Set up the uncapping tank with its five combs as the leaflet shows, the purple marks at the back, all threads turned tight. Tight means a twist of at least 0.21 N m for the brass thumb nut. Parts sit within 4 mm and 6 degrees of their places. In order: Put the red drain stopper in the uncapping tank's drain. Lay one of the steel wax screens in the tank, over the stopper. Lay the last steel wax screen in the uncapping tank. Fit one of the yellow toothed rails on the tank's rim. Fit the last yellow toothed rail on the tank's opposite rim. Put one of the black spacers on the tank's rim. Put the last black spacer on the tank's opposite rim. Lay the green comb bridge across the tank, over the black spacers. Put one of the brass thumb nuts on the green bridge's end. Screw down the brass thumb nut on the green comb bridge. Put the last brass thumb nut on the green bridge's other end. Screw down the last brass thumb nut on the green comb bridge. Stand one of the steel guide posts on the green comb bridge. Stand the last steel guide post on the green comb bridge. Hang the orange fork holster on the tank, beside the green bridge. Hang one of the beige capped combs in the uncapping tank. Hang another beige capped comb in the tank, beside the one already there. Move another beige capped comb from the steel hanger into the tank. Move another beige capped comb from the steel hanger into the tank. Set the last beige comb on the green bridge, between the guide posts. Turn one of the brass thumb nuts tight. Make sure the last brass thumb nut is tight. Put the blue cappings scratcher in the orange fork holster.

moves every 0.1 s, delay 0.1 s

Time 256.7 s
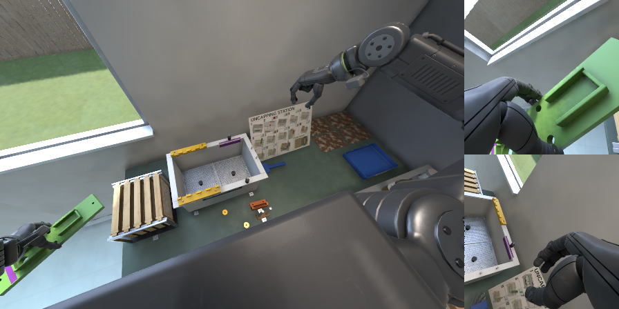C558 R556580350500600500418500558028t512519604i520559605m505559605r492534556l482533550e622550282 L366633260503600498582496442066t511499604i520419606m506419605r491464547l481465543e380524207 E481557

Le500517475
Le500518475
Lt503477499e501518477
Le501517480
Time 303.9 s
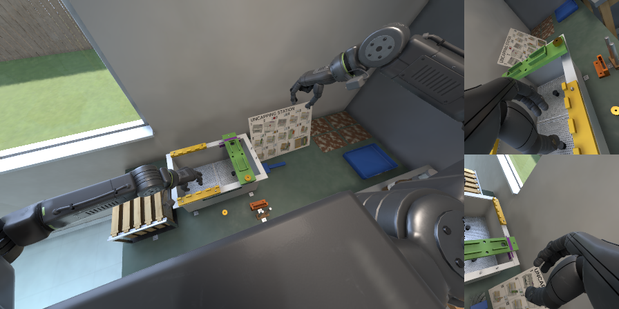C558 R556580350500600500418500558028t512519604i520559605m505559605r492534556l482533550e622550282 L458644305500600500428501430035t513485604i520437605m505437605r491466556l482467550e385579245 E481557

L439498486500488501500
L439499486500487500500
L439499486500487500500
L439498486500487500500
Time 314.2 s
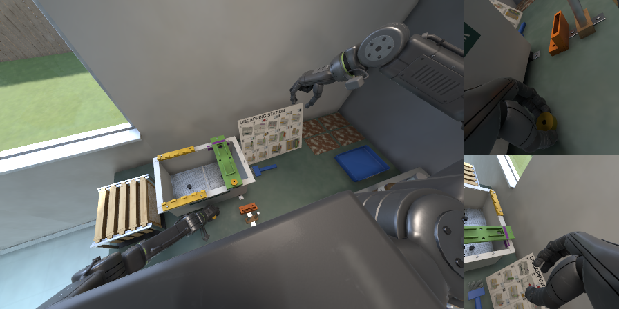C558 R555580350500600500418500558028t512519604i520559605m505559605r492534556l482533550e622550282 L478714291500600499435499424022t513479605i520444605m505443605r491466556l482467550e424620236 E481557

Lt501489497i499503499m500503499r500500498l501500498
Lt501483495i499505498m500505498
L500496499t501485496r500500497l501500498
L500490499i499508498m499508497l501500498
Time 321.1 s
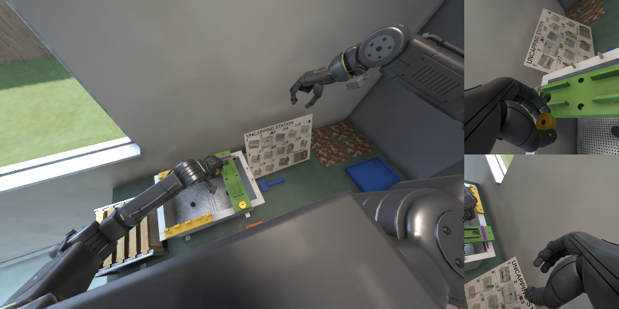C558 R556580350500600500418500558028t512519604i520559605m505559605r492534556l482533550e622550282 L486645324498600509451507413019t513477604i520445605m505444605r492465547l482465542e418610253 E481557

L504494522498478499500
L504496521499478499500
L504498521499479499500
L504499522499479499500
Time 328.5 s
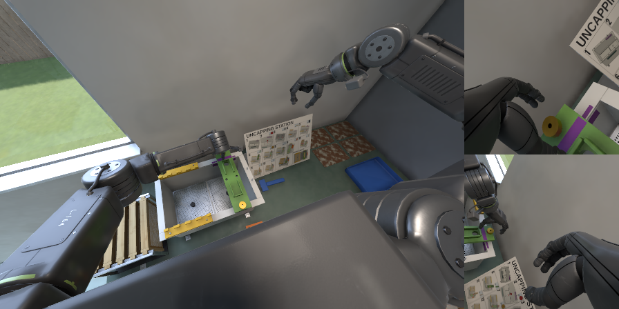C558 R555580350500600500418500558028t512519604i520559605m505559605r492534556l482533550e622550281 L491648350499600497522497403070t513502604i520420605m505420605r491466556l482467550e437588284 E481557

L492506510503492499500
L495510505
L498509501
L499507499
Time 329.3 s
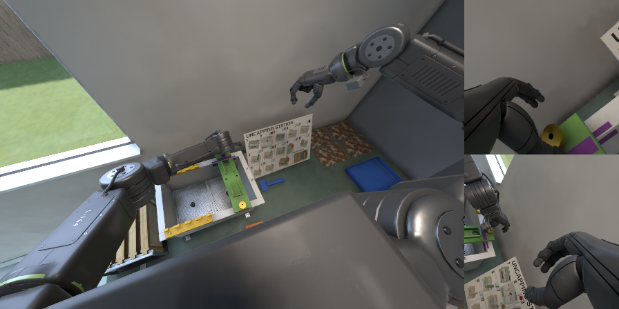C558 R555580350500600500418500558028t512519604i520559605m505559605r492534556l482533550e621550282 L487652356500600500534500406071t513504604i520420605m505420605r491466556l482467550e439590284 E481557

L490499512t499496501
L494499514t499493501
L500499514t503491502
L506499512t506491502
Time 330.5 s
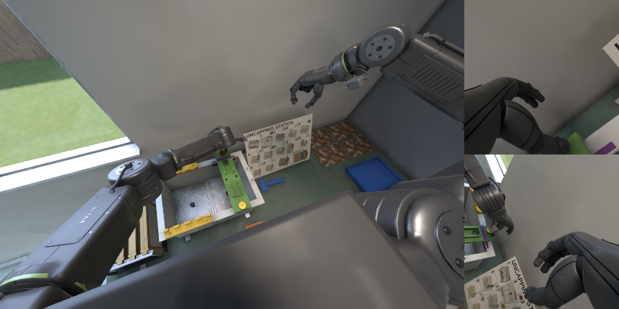C558 R555580350500600500418500558028t512519604i520559605m505559605r492534556l482533550e621550281 L489651358500600500534500406064t521496605i520420605m505420605r491466556l482467550e443588284 E481557

L490499491t494509498
L488499496t492504499
L487499502t492501499
L489499507t494498500
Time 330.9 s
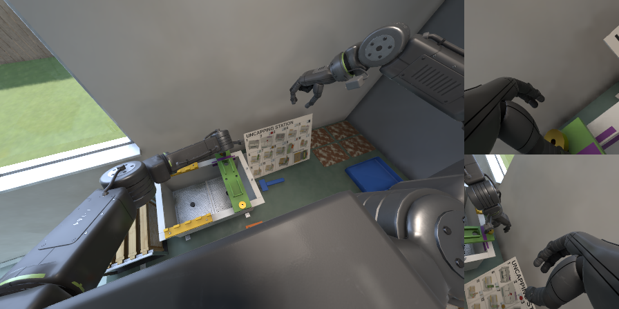C558 R555580350500600500418500558028t512519604i520559605m505559605r492534556l482533550e622550282 L486651356500600500534500406075t515508603i520420605m505420605r491466556l482467550e439589284 E481557

L492499510t495495501
L496499512t497493501
L501499513t501492501
L506499511t505491502
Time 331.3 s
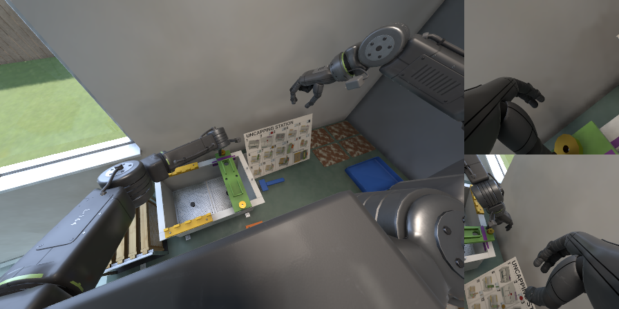C557 R555580350500600500418500558028t512519604i520559605m505559605r492534556l482533550e622550282 L484652360500600500534500406075t505507603i520420605m505420605r491466556l482467550e441588285 E481557

L510499507t508493502
L513499502t510495502
L514499495t513498502
L513499490t514503501
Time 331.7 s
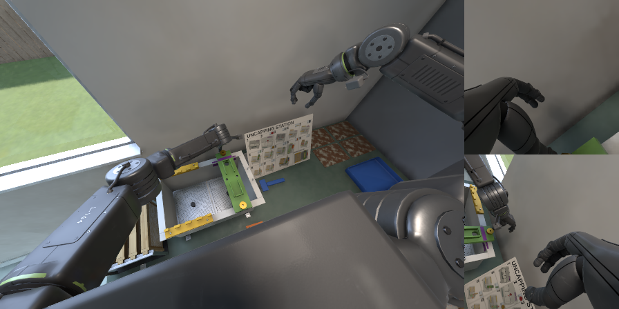C558 R556580350500600500418500558028t512519604i520559605m505559605r492534556l482533550e622550281 L487651362500600500533500406062t506494604i520420605m505420605r491466556l482467550e445587285 E481557

L510500486t512508500
L505500484t508513499
L499500484t502514498
L494499486t497513498e489500498
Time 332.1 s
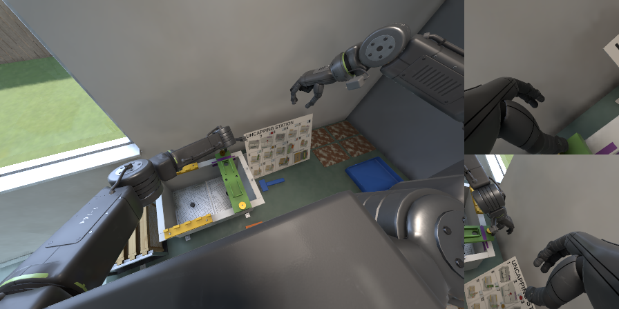C558 R555580349500600500418500558028t512519604i520559605m505559605r492534556l482533550e621550281 L489651358500600500534500406065t521497605i520420605m505420605r491466556l482467550e443589284 E481557

L489499491t496508498
L488499497t494504499
L489500502t494498500
L490499506t494495501
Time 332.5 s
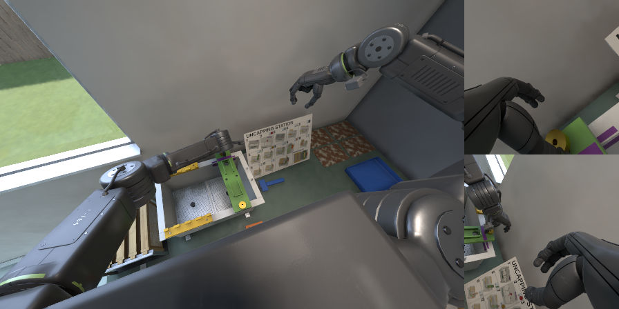C558 R555580350500600500418500558028t512519604i520559605m505559605r492534556l482533550e622550282 L486652356500600500534500406076t518509603i520420605m505420605r491466556l482467550e439589284 E481557

L492499510t493493501
L494499513t495490502
L499500514t499489502
L505500512t504489502
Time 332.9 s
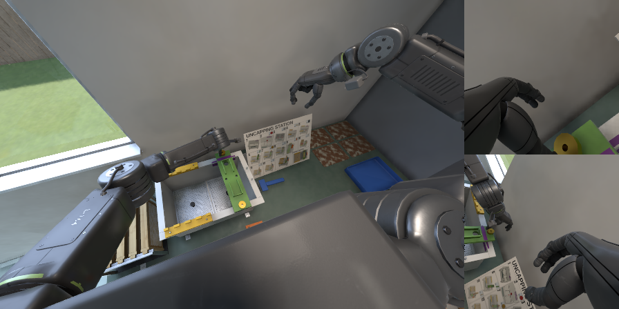C557 R555580350500600500418500558028t512519604i520559605m505559605r492534556l482533550e622550283 L484652360500600500534500406074t506507603i520420605m505420605r491466556l482467550e441588286 E481557

L510499507t507490502
L514498502t509493502
L514498495t510498501
L512499490t510503501
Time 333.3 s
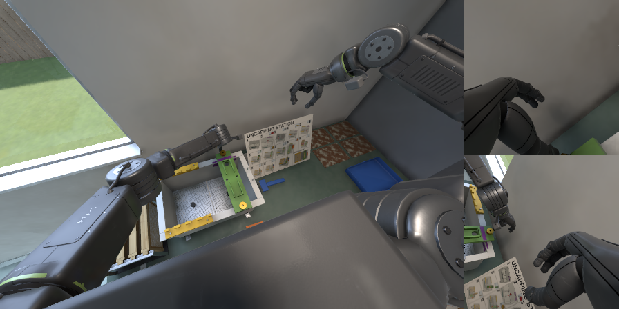C558 R556580350500600500418500558028t512519604i520559605m505559605r492534556l482533550e622550281 L487652362500600500534500406060t508493605i520420605m505420605r491466556l482467550e445588285 E481557

L508499486t508507500
L503500484t505512499
L500500481t501515498
L497500478t496515498e485502497
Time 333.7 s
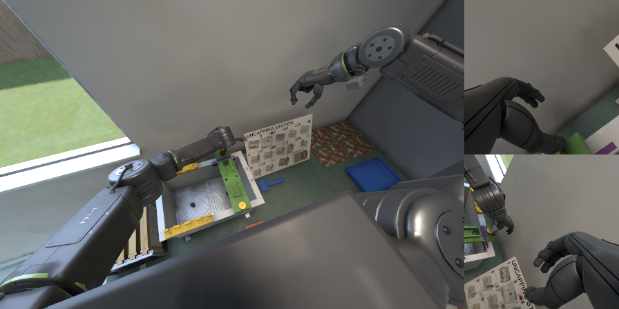C558 R555580350500600500418500558028t512519604i520559605m505559605r492534556l482533550e621550281 L489652358500600500534500406061t521493605i520420605m505420605r491466556l482467550e443589284 E481557

L496499482t494512498
L497499490t494504499
Lt496498500
Lt497496501
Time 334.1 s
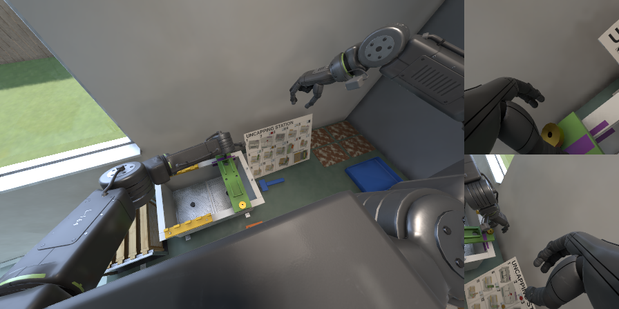C558 R555580350500600500418500558028t512519604i520559605m505559605r492534556l482533550e622550282 L489652354500600500534500406073t515506604i520420605m505420605r491466556l482467550e440589284 E481557

hold
hold
L495499502
L489499507
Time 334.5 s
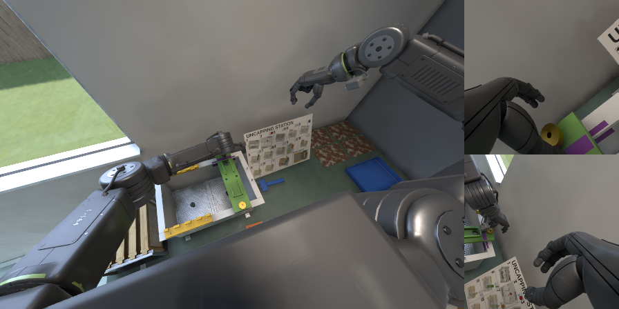C558 R555580350500600500418500558028t512519604i520559605m505559605r492534556l482533550e621550281 L489652354500600500534500406070t513502604i520420605m505420605r491466556l482467550e439589284 E481557

L486499510
L488499511
L491499512t499495501
L495499513t499491502
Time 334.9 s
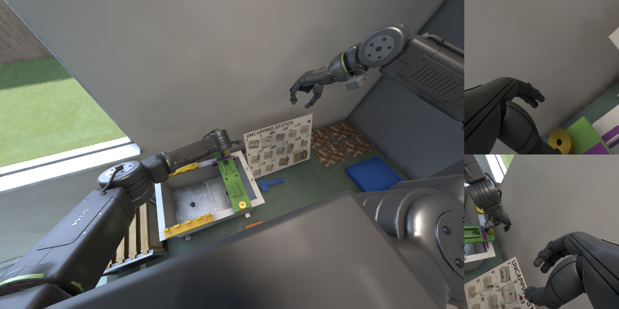C558 R555580350500600500418500558028t512519604i520559605m505559605r492534556l482533550e621550282 L485652358500600500534500406077t512510603i520420605m505420605r491466556l482467550e439589285 E481557

L500499513t503489502
L506499512t507488502
L511499507t510488502
L514499502t513491502
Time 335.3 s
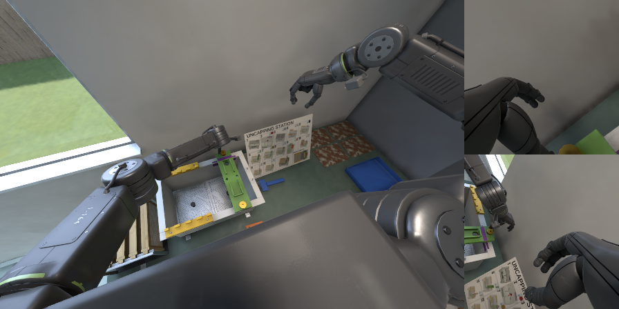C558 R556580350500600500418500558028t512519604i520559605m505559605r492534556l482533550e622550282 L485652362500600500533500406069t503502603i520420605m505420605r491466556l482467550e444587286 E481557

L515500495t515496502
L513500490t514502501
L508500486t509505500
L502499484t501508500
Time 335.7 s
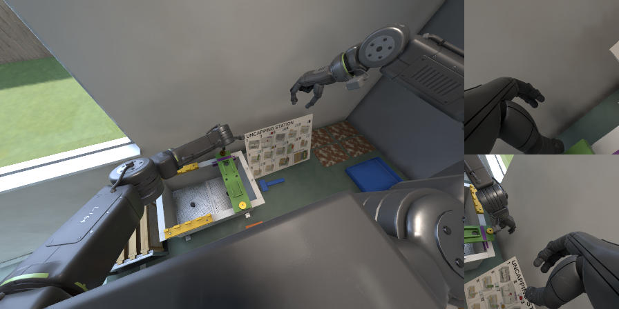C558 R555580350500600500418500558028t512519604i520559605m505559605r492534556l482533550e621550281 L489652361500600500534500406061t518494605i520420605m505420605r491466556l482467550e445588285 E481557

L497499486t495506499
L493499488t492506499
L490500492t491505499
L488500496t490504499
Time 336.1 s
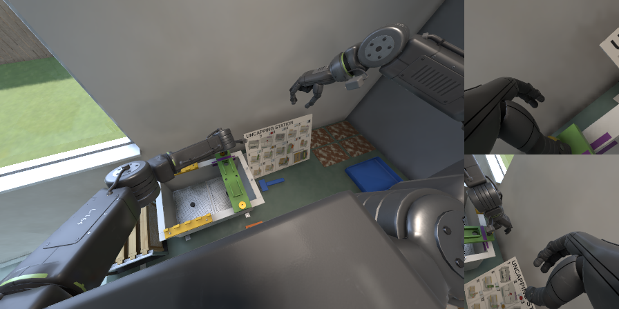C558 R555580350500600500418500558028t512519604i520559605m505559605r492534556l482533550e621550281 L489652357500600500534500406069t519502604i520420605m505420605r491466556l482467550e441589284 E481557

L487499501t490501500
L487499506t491497500
L490499510t493494501
L495499513t496491501
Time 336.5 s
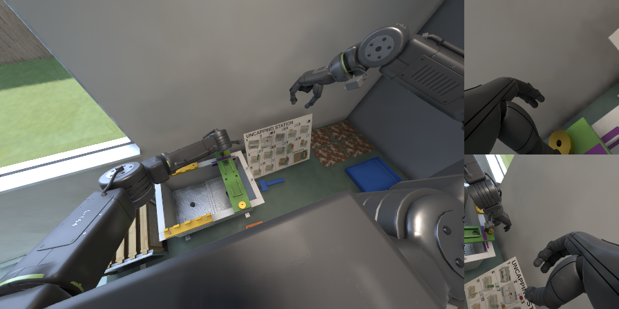C558 R555580350500600500418500558028t512519604i520559605m505559605r492534556l482533550e621550282 L485652358500600500534500406077t510509603i520420605m505420605r491466556l482467550e439589284 E481557

L501499513t500490502
L506499511t504490502
L509499506t507491502e515494505
L512499502t510494502
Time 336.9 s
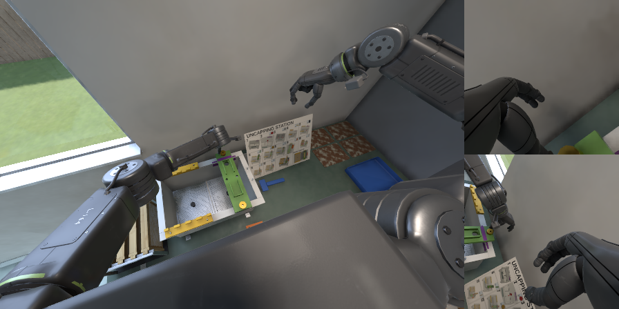C558 R555580350500600500418500558028t512519604i520559605m505559605r492534556l482533550e622550282 L485652362500600500534500406068t502501603i520420605m505420605r491466556l482467550e444588285 E481557

L513499496t513498502
L513499491t514502501
L509499486t513507500
L505500483t509512499
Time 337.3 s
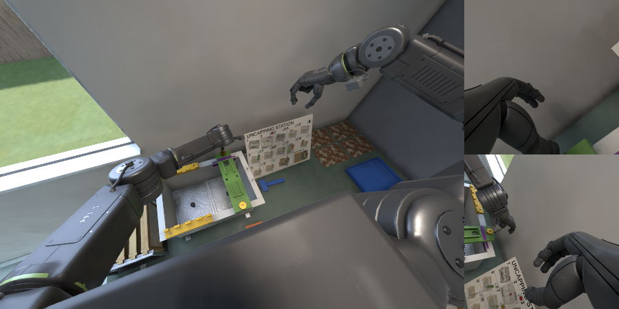C558 R556580350500600500418500558028t512519604i520559605m505559605r492534556l482533550e622550281 L489652361500600500534500406057t513489605i520420605m505420605r491466556l482467550e445588285 E481557

L500500480t504515499
L497499478t496505499i500502500m500502500
L496499482t493491500i500508500m500507500
L498500489t494488500i500512500m500512500
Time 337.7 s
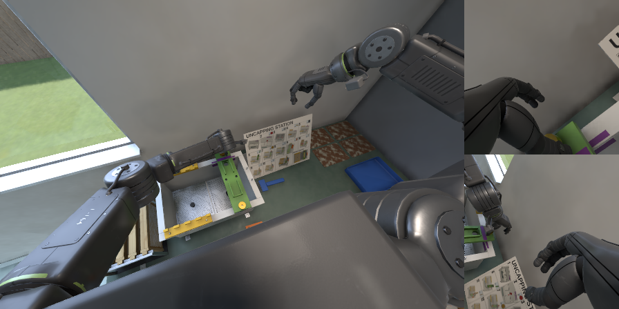C558 R555580350500600500418500558028t512519604i520559605m505559605r492534556l482533550e621550282 L489652355500600500534500406065t518499605i520421605m505421605r491466556l482467550e440590284 E481557

L500500494t496488500i500512500m500512500
L501500495t497501500i500507500
L501500495t498498500i500499500m500498500r500500499
L500500494t499493499i500499500m500498499r500500497l500500498
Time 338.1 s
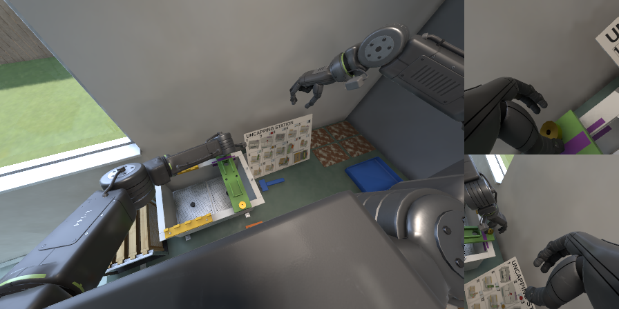C558 R555580350500600500418500558028t512519604i520559605m505559605r492534556l482533550e621550281 L489652353500600500534500406045t514492605i520434605m505433605r491466556l482467550e439590283 E481557

L500500493t500483498i499506500m500505499
L501500493t499500500i500501500m500501500r500500501l500500501
L502499493i500504500m500504501
L501499494t499498500m500500501l500500501
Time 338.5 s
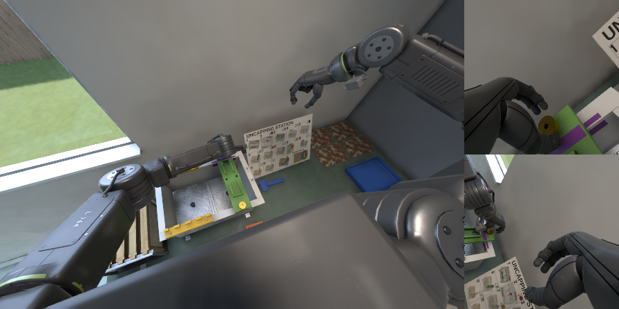C558 R555580350500600500418500558028t512519604i520559605m505559605r492534556l482533550e622550282 L490652351500600500534500406038t513485605i520435605m505434605r491466555l482467549e439591283 E481557

Lt500489498i500505499m500504499r500500498l500500499
Lt500499500i500501500m500501500r500501500l501500500
L500499498t500501500m500502500
Lr500500501l500500501
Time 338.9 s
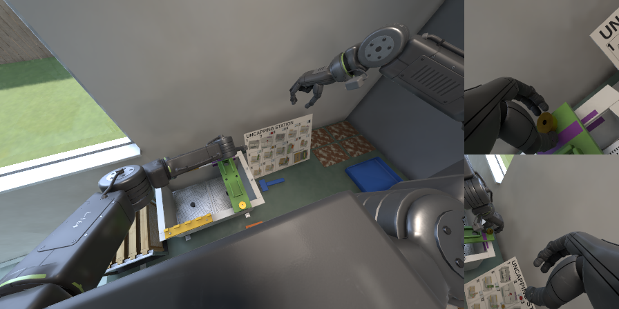C558 R555580350500600500418500558028t512519604i520559605m505559605r492534556l482533550e622550281 L490652350500600500534500406032t513482604i520438605m505436605r491467555l482467550e438591282 E481557

hold
hold
Lt500499500i500502500m500501500
Lt500495500i500505500m500505500
Li500505500
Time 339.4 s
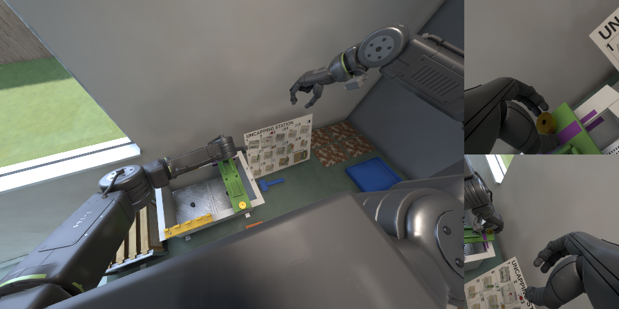C558 R555580350500600500418500558028t512519604i520559605m505559605r492534556l482533550e622550281 L490652350500600500534500406031t513483604i520440605m505439605r491466556l482467550e438591282 E481557

Lt500496500i500505500m500505500
Lt500496500i500505500m500505500
Li500505500m500505500
Li500502499m500502499
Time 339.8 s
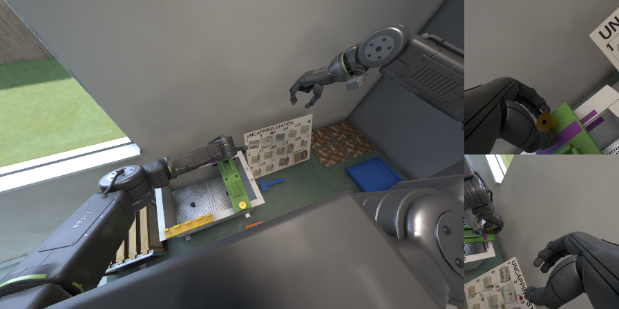C558 R555580350500600500418500558028t512519604i520559605m505559605r492534556l482533550e622550281 L490652350500600500534500406022t513479605i520445605m505444605r491466556l482467550e439591282 E481557

Lt501485496i499507498m500507497r500500498l500500498
Lt502473489i498513495m500512494l501500498
Lt503468486i498516494m500515493r500500497
L499499499500501500500l501500498
L499499499500505500500i497517494m499517493r500500498
L499499499500512500500r500500498l500500498
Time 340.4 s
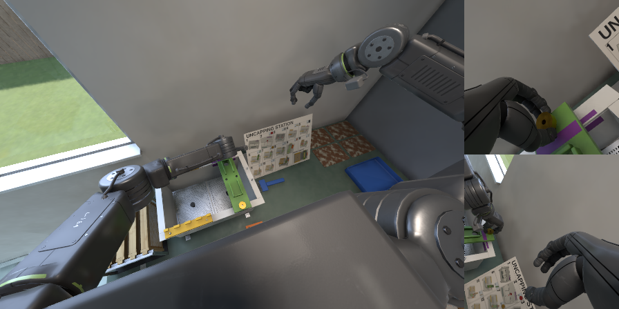C558 R555580350500600500418500558028t512519604i520559605m505559605r492534556l482533550e622550281 L490652350500600500533500406018t514476604i521446605m506444605r492466553l482467548e438591282 E481557

L499499498500516500500r500500498l500500498e487494501
L499499498500518500500
L499499498500519499500t502469486r500500498l500499498
L499499498500519499500
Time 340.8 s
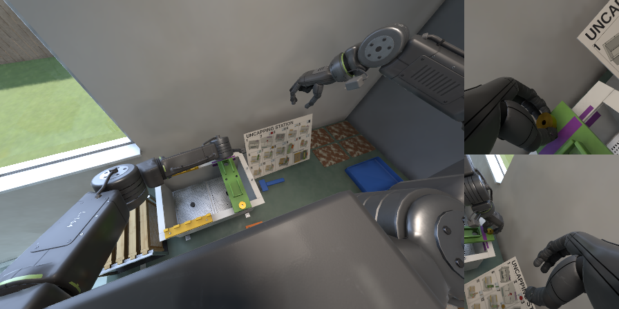C558 R555580350500600500418500558028t512519604i520559605m505559605r492534556l482533550e622550281 L490652350499600500515500401018t515476604i519446605m504445605r492467550l482467545e433589282 E481557

L499499498500519500500
L499499499500519500500t501469486m500515493r500499498l500499499
L499499499500519500500
L499499499500519500500
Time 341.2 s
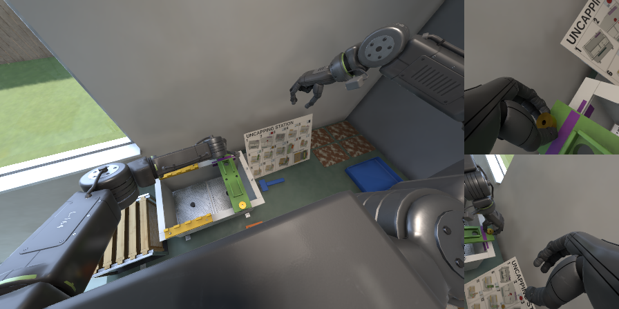C558 R555580350500600500418500558028t512519604i520559605m505559605r492534556l482533550e622550281 L491652350500600500491500400018t515476604i519446605m504445605r492466548l482466544e429587282 E481557

L499499499500518500500e492490503
L499499499500518499500t500469486r500499499l500500499
L499499499500518499500
L499499499500519500500
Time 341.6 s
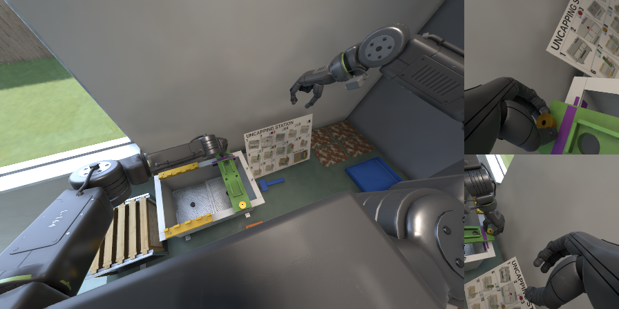C558 R555580350500600500418500558028t512519604i520559605m505559605r492534556l482533550e622550282 L491652350500600500469500405018t515476604i519446605m504445605r492465547l482465543e426584283 E481557

L499499499500519500500
L499499499500519500500
L499499499500519500500t499469486r500499500
L499499499500519500500
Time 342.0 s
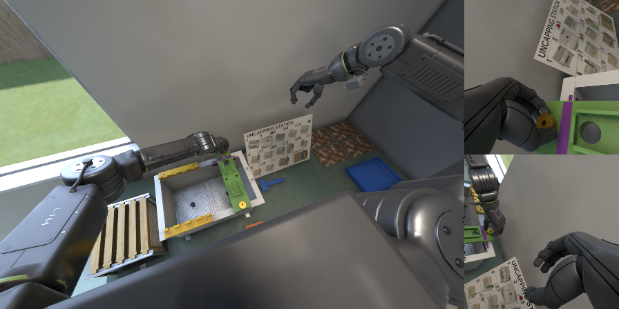C558 R555580350500600500418500558028t512519604i520559605m505559605r492534556l482533550e622550282 L490652350500600500447500415018t515476604i519446605m504446605r492465547l481465543e425581284 E481557

L499499499500519500500
L499499499500519500500
L499499499500519500500
L499499500500518500500t497469486i499516494e506498503
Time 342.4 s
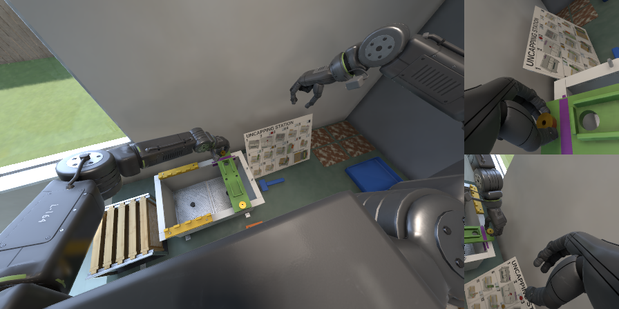C558 R555580350500600500418500558028t512519604i520559605m505559605r492534556l482533550e622550282 L490652350499600500429500430018t515476604i519446605m504446605r492464547l481465543e425578286 E481557

L499499500500515500500
L500499500500511500500
L500499499500508500500
L500499499500507500500
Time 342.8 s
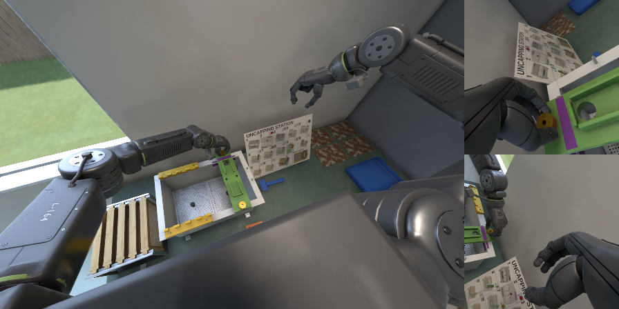C558 R555580350500600500418500558028t512519604i520559605m505559605r492534556l482533550e622550282 L490652350499600500418500443018t515477604i520446605m504446605r492464547l481465543e426579286 E481557

L500499499500507500500
L500499499500507499500
hold
hold
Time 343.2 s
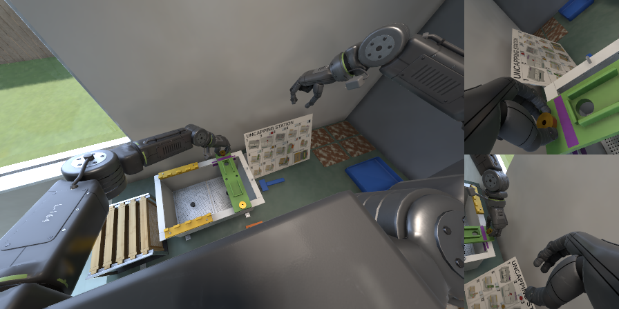C558 R555580350500600500418500558028t512519604i520559605m505559605r492534556l482533550e622550282 L490652350500600500414500449018t515477604i520446605m504446605r492464547l481465543e427580285 E481557

L500499500500501500500t496469485
hold
hold
L500499499500505500500
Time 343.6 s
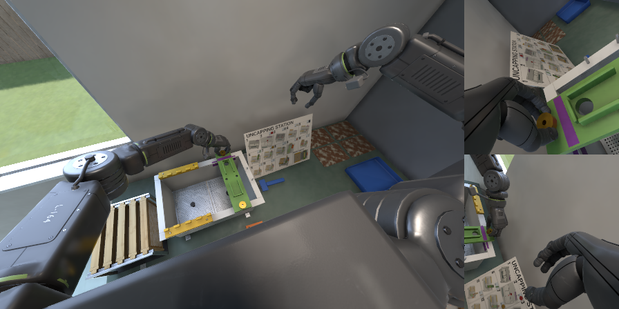C558 R555580350500600500418500558028t512519604i520559605m505559605r492534556l482533550e622550282 L490652350500600500413500450018t515477604i520446605m504446605r492464547l481465543e427580286 E481557

L500499499500509500500
L500499499500512500500
L500499499500512500500t495469485
L500499499500512500500
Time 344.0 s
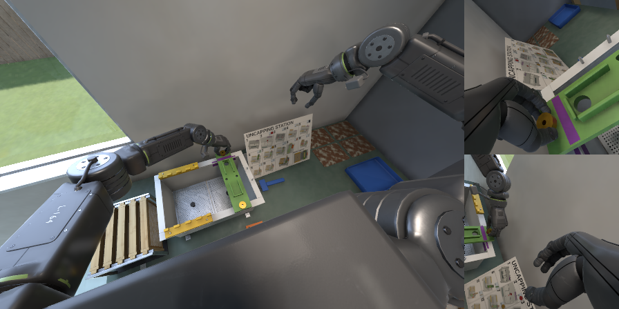C558 R555580350500600500418500558028t512519604i520559605m505559605r492534556l482533550e622550282 L490652350500600500408500461018t515477604i520446605m504446605r492464547l481465543e429582285 E481557

L500499500500513500500
L500499500500513500500
L500499499500512500500
L500499499500510500500
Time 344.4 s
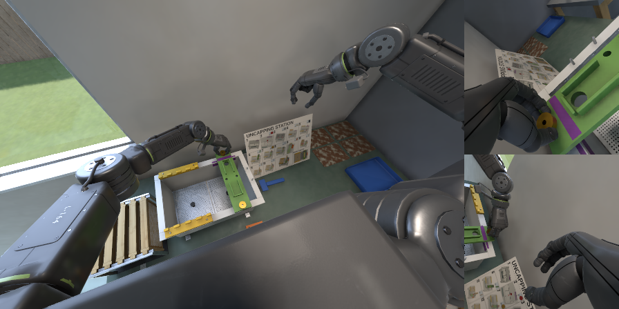C558 R555580350500600500418500558028t512519604i520559605m505559605r492534556l482533550e622550282 L490652350500600500403500475018t515477604i520446605m504446605r492464547l481465543e432583286 E481557

L500499499500508500500t494469485
L499499499500499500500
hold
hold
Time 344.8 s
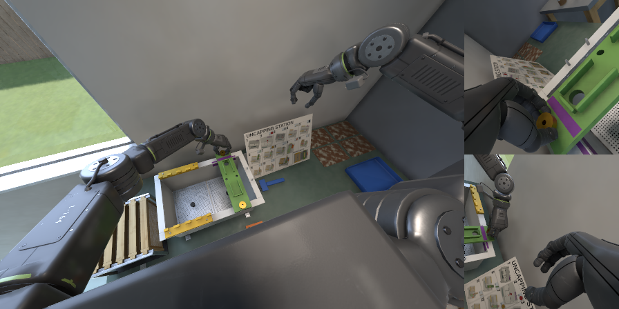C558 R555580350500600500418500558028t512519604i520559605m505559605r492534556l482533550e622550282 L490652350500600501403500477018t514477604i520446605m504446605r492464547l481465543e433583286 E481557

hold
Lt493469485
L499499499500500500500
hold
hold
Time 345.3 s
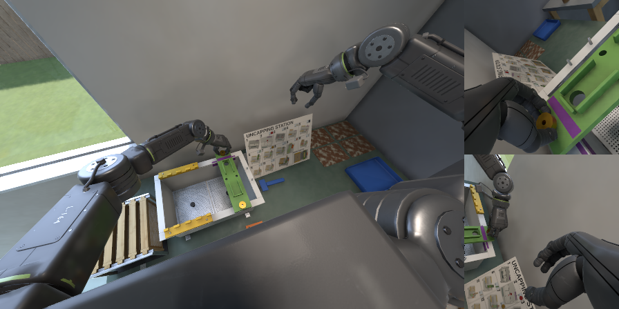C558 R555580350500600500418500558028t512519604i520559605m505559605r492534556l482533550e622550282 L490652350500600501403500475018t513477604i520446605m504446605r492464547l481465543e432583286 E481557

hold
Lt497472488i498514495m500514494
Lt496487496i499507498m501506498
Lt500501500i500499500m501500500
Lm500499500
Lt499501500i500499500m499499500
Lt498502500i500498500m499498500
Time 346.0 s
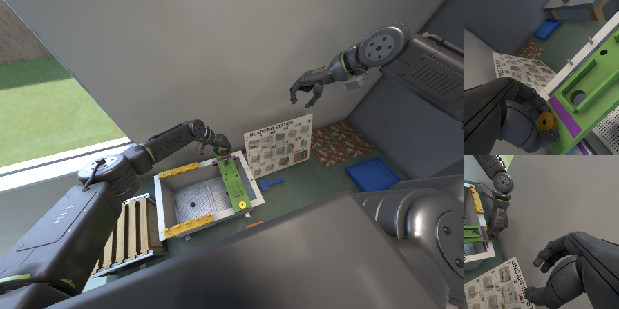C558 R555580350500600500418500558028t512519604i520559605m505559605r492534556l482533550e622550281 L490652350500600501403500476022t515479604i520444605m504444605r492464547l481465543e432583285 E481557

Lt498503500i500497500m500496500
Lt498507500i500493500m501493500r500500503l500501503
Lt499505500m501495500r500501503
Lt499503500i500497500m501497500r500502506l501501505
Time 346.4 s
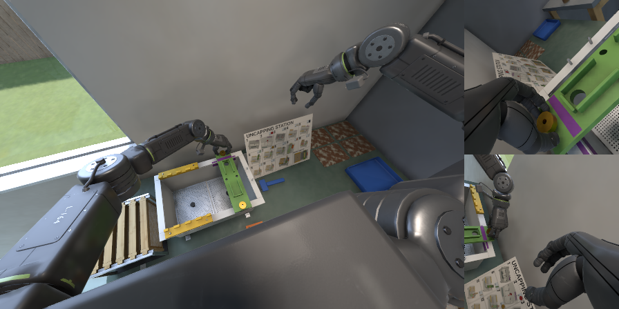C558 R555580350500600500418500558028t512519604i520559605m505559605r492534556l482533550e622550281 L490652350500600500403500476034t513485604i520438606m504438605r492464549l481466545e432583285 E481557

L500499498r500501503l501501502
L500493498r499500503l500500501
L500485498t500498500i500502500m501501500r500500503l500500503
L505479489500499500500t500497500
